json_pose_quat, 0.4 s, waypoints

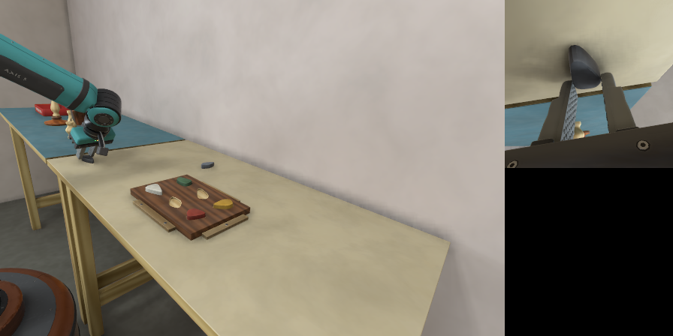R 433 108 22, -5 64 -76, -100 -8 0, 26. Camera 105 -822 327, 76 56 -34, 62 -78 9
{"arm": {"position": [0.433, 0.108, 0.022], "rotation": [0.234, -0.689, 0.638, 0.253], "gripper": 0.026}}

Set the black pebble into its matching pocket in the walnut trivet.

{"arm": {"position": [0.436, 0.099, 0.049], "rotation": [0.246, -0.663, 0.663, 0.245], "gripper": 0.023}}
